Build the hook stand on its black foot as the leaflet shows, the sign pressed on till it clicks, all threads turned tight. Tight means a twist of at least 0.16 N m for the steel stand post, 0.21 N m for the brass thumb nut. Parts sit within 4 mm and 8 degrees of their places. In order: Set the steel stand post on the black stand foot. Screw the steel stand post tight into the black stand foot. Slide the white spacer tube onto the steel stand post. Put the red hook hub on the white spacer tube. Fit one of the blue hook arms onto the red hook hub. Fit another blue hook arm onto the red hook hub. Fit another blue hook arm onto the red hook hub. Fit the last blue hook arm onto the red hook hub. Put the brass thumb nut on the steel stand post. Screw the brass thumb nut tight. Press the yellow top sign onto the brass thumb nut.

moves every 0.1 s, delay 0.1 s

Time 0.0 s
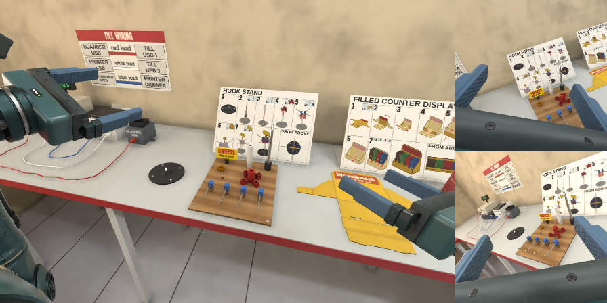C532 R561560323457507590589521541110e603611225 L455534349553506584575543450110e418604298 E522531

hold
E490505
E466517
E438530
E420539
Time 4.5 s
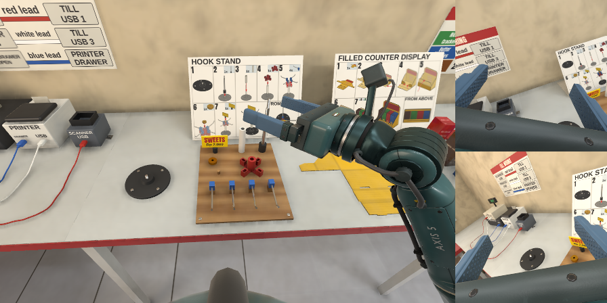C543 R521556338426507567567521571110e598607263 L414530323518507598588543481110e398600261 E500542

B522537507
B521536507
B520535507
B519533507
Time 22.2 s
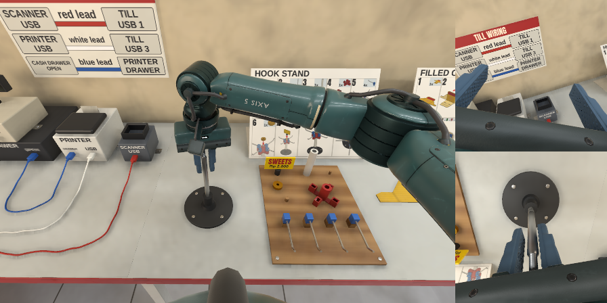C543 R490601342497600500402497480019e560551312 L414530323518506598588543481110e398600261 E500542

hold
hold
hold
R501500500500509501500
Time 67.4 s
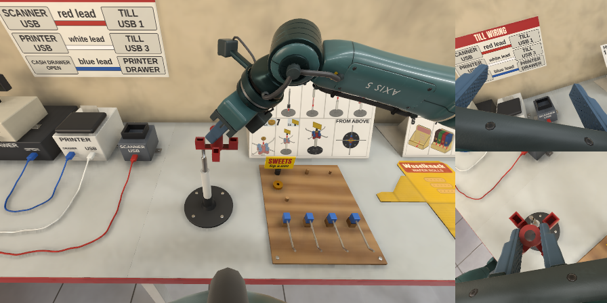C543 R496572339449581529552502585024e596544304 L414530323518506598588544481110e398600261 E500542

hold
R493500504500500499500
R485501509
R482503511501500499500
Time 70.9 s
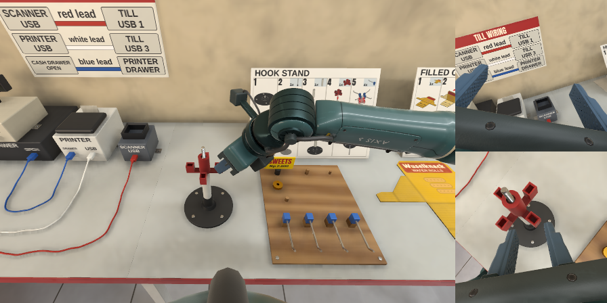C543 R507595337460582541574501568035e604554299 L414530323518506598588544481110e398600261 E500542

R545530491499530499500
R545532490499529498500
R542533490499527499500
R539533491499525499500e512514486
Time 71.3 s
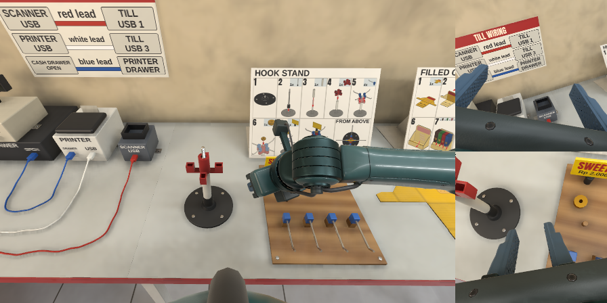C543 R527608333483584552595501530035e611562291 L414530323518506598588543481110e398600261 E500542

R535530492499521499500
R527524493499516499500
R518517495499511499500
R509509497
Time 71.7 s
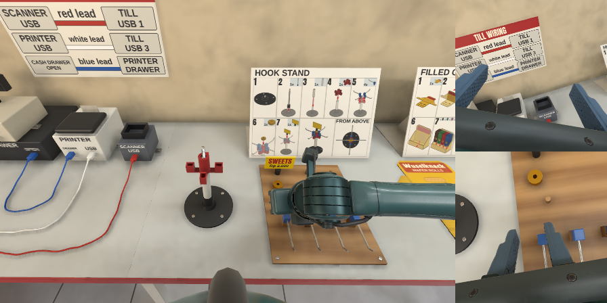C543 R540620329499584554600500502035e614566287 L414530323518506598588544481110e398600261 E500542

R503503499500502500500
hold
hold
hold
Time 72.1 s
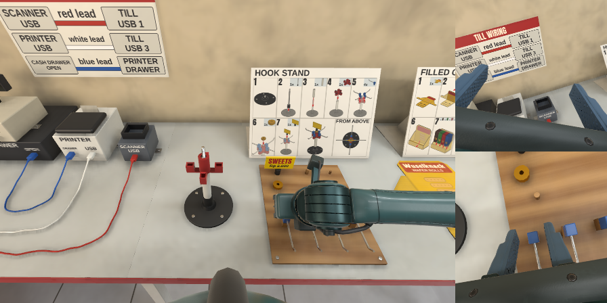C543 R542622329501585553600500498035e615567286 L414530323518506598588544481110e398600261 E500542

hold
R499506499500499500493
R498513499500498500500
R498518499
R499519499
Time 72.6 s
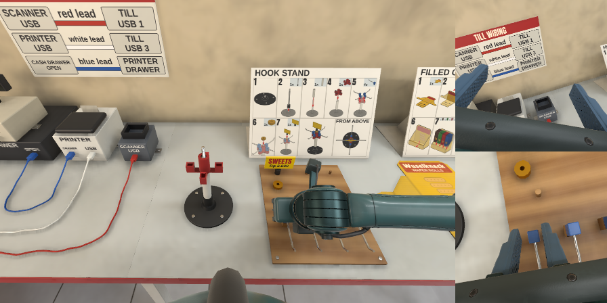C543 R541626329500585553600500500028e614569286 L414530323518506598588543481110e398600261 E500542

R500515499
R500510500
R500506500
hold
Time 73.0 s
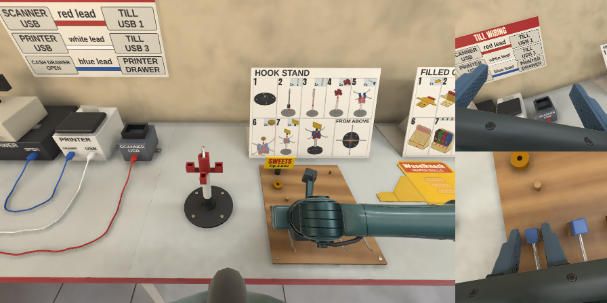C543 R541631329500585553600500500028e614572285 L414530323518506598588543481110e398600261 E500542

hold
R500499500500500500472
hold
hold
hold
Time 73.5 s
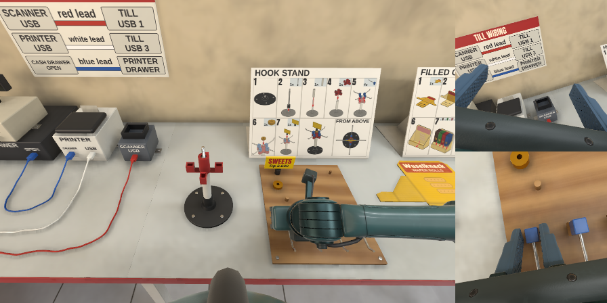C543 R541631329501585553600500500016e614572285 L414530323518506598588544481110e398600261 E500542

hold
hold
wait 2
R500491500
R499481500500499500500e502488504
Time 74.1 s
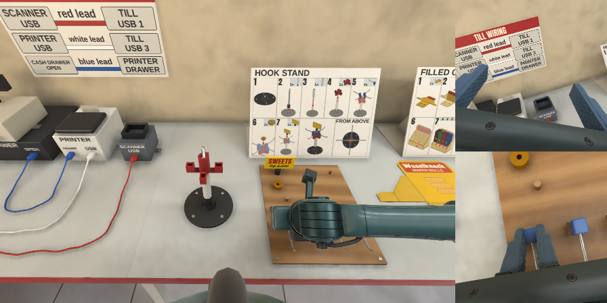C543 R541630328501585553600500500015e614571285 L414530323518506598588544481110e398600261 E500542

R496469502500495500500
R491461504499489500500
R484461506499480500500
R478467508500473500500
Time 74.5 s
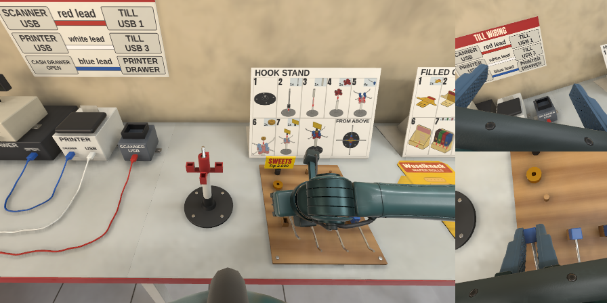C543 R538617330494585553599500512015e615565287 L414530323518506598588544481110e398600261 E500542

R475469509500469500500
R474470508500468500500
R474471508500468500500e498479506
R474473508500469500500
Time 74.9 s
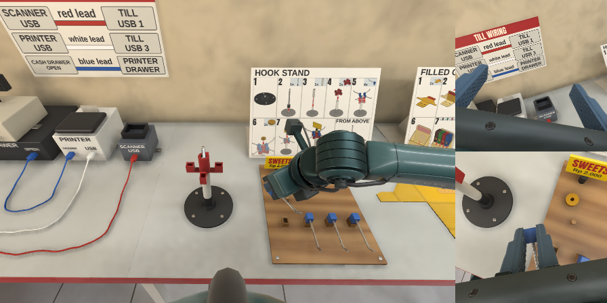C543 R526602333469585543580500559015e616554289 L414530323518506598588543481110e398600261 E500542

R473474508500468501500
R472477508499468500500
R469481509499468500500
R467484510500468500500
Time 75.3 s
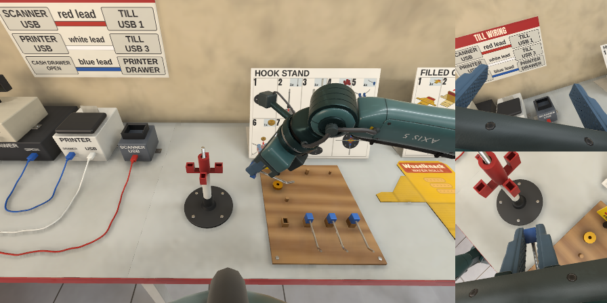C543 R513591337452585523544501590015e609549296 L414530323518506598588543481110e398600261 E500542

R466490511500470500500
R466495512500472500500
R471499510500478501500
R481501506501486501500
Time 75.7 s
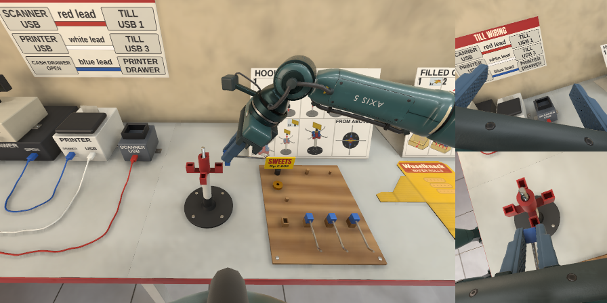C543 R500588342446584502506501600015e595550304 L414530323518507598588543481110e398600261 E500542

R491501503501493500500
R497501501
hold
hold
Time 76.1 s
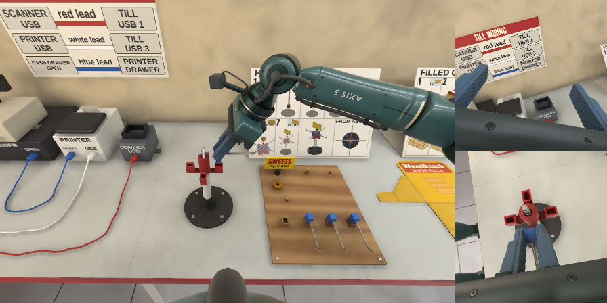C543 R497589343446584499500500600015e592551306 L414530323518506598588544481110e398600261 E500542

hold
R501502500500501500500
R500504500
R500505499500501500500
R500505499
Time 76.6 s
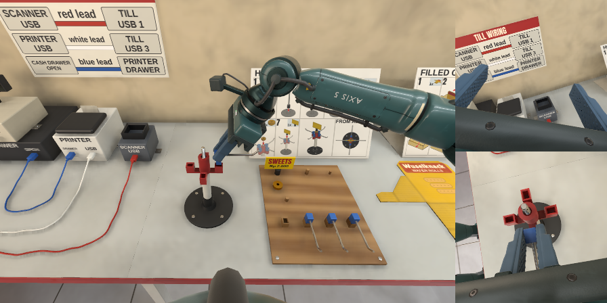C543 R497590342446584500501501600015e592551306 L414530323518506598588543481110e398600261 E500542

R500505500
R500505501
R500505500
R500505500
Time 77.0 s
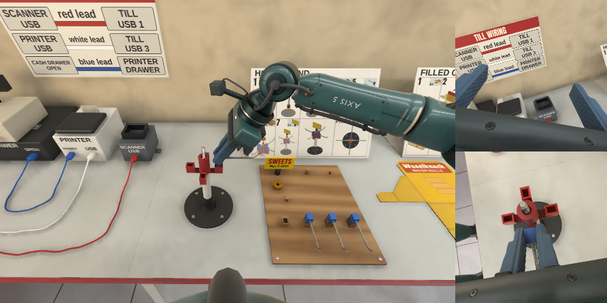C543 R497592343446584500501501600015e592552305 L414530323518506598588543481110e398600261 E500542

R500505500
R500505500
R500505500
R500505500
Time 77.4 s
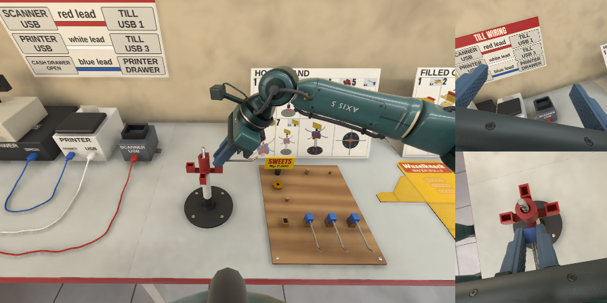C543 R497594342446584500501500600015e592554305 L414530323518506598588543481110e398600261 E500542

hold
R500503500500500500500
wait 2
R500501500
R500500500500500499511
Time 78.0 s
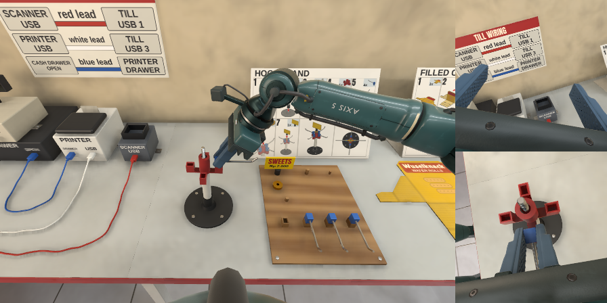C543 R497594343445584501501500600015e592554305 L414530323518506598588544481110e398600261 E500542

hold
R500500500500500500500
hold
hold
hold
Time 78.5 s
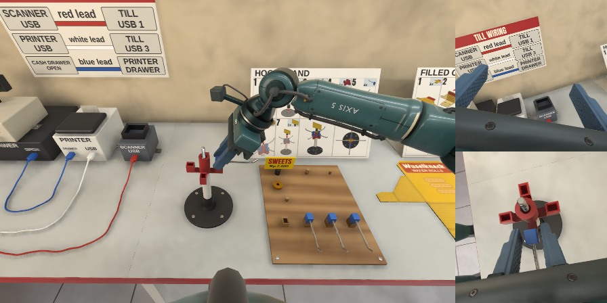C543 R497594342446584500501500600026e592554305 L414530323518506598588543481110e398600261 E500542

R503491500500500500510
R507481500500502500500
R518476497500509500500
R530477494500517500500
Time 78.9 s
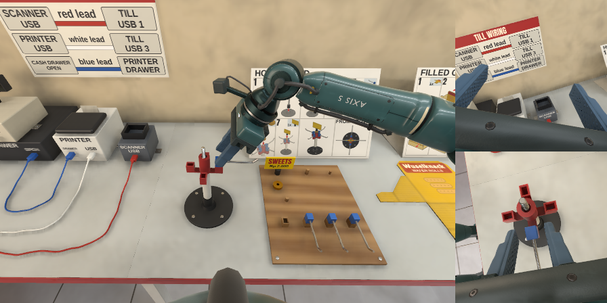C543 R501588342446584503507500600036e596550304 L414530323518506598588543481110e398600261 E500542

R539483492500525500500
R543492490500530500500
R544502489500532500500
R543509489500532500500e532494471
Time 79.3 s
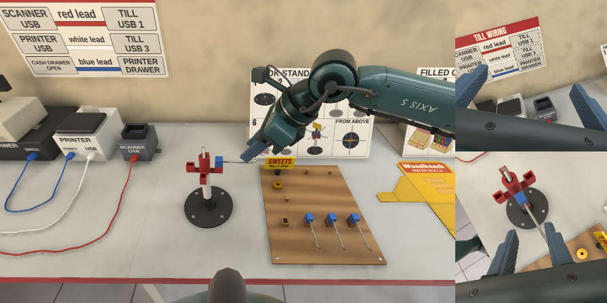C543 R519584338452584525547500589036e613547293 L414530323518506598588544481110e398600261 E500542

R541518490500532500500
R539525490499532500500
R537532490499531500500
R536538490500531500500
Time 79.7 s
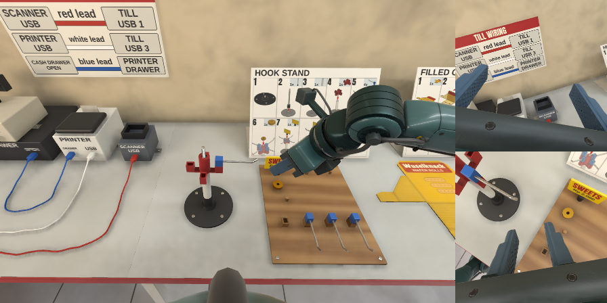C543 R534592334466584542578500562036e621547284 L414530323518506598588543481110e398600261 E500542

R533541491500530500500
R531541492500529500500
R528540492500526500500
R524537493500522500500e501514495
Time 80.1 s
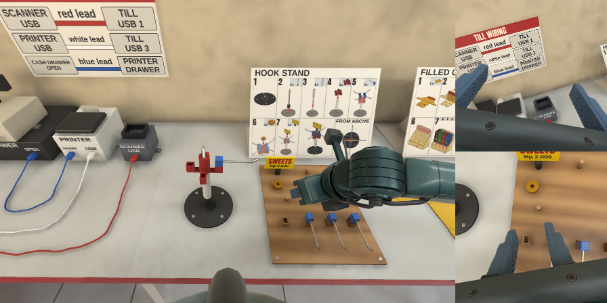C543 R548610330487585552597500523036e626555277 L414530323518506598588543481110e398600261 E500542

R519529494500518500500
R513520496500513500500
R507512498
hold
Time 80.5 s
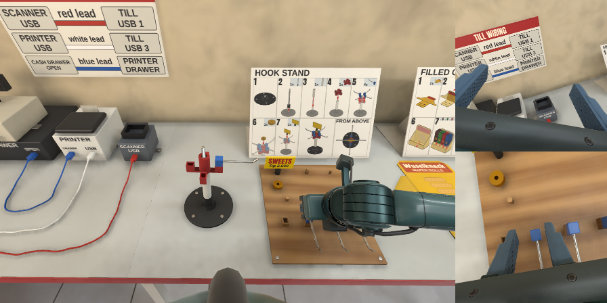C543 R556622328500585553600500499036e626560275 L414530323518506598588543481110e398600261 E500542

hold
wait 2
R500506500500501500492
R500513501
R500517501
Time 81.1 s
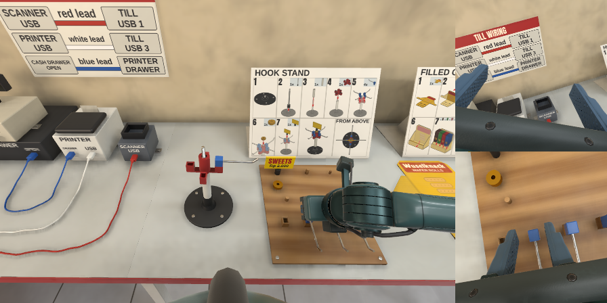C543 R556624328501585553600500499029e625562275 L414530323518506598588544481110e398600261 E500542

R499517500
R499514500
R500510500
R501505500
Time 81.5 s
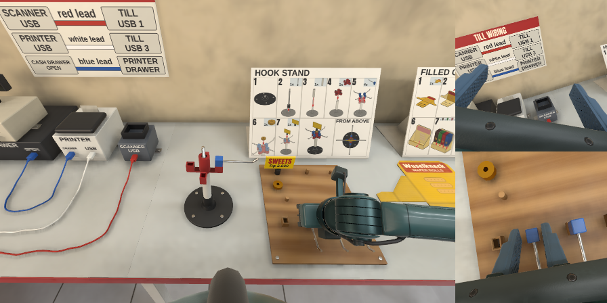C543 R556630329501585553600500499028e624565275 L414530323518506598588543481110e398600261 E500542

R500502500
hold
R500500499500500499472
hold
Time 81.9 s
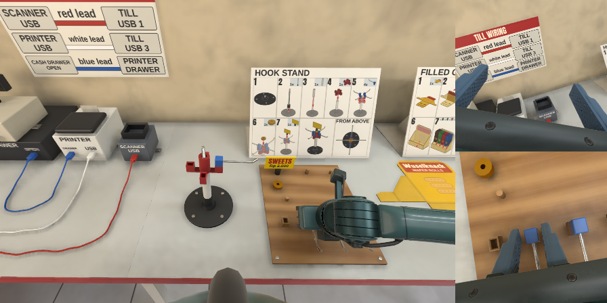C543 R556631328501585553600500498024e624565275 L414530323518506598588544481110e398600261 E500542

hold
hold
hold
hold
R500491501
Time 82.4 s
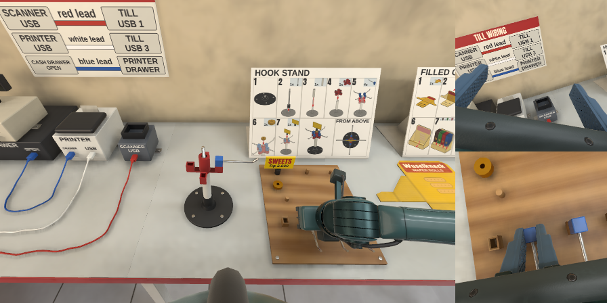C543 R556631328501585553600499499015e624565276 L414530323518506598588543481110e398600261 E500542

R499480501
R493468501e501486506
R485461502e494484515
R473464503
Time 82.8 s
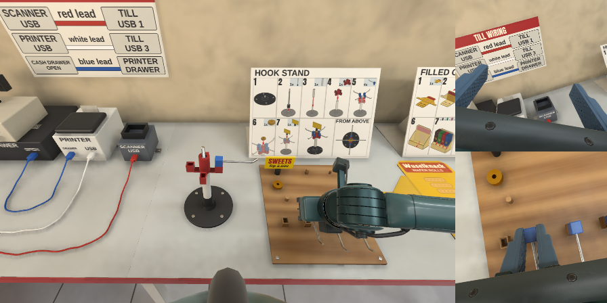C543 R553619329501585553600500499015e623560278 L414530323518506598588544481110e398600261 E500542

R462470504
R457472506500500501500
R456472506
R456472505
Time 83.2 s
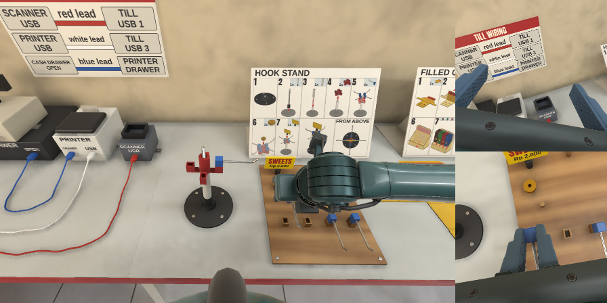C543 R535606331500585553600500499015e610559294 L414530323518506598588544481110e398600261 E500542

R456473505e456488532
R455474505
R455475505
R453478505500500501500
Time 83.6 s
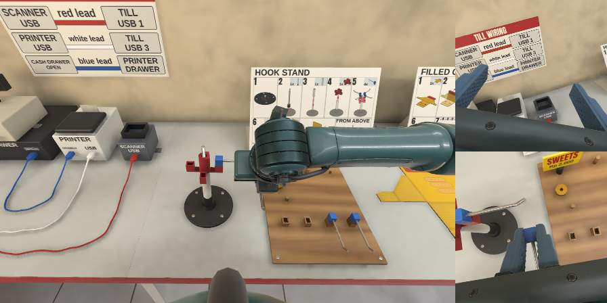C543 R516594333501585553600500499015e591554306 L414529323518507598588543481110e398599261 E500542

R451480506
R453486506
R457491505
R467497503
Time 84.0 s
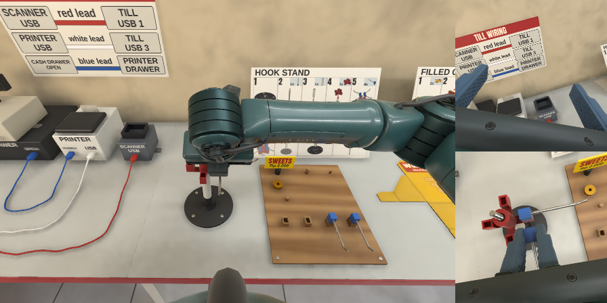C543 R496588335500585552600501499015e570550312 L414529323518506598588544481110e398599261 E500542

R477500502
R489502502
R497501501
R500500500
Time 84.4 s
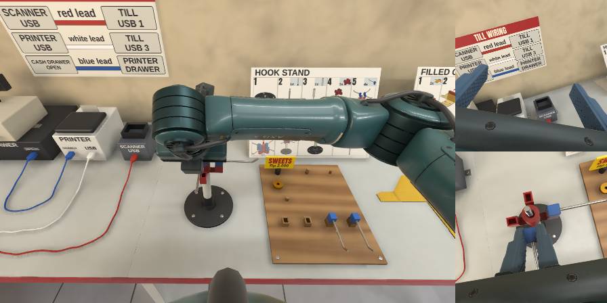C543 R489588335500585552600501499015e564550312 L414529323518506598588544481110e398599261 E500542

hold
hold
R501502499
R502504497500501500500
R502505497
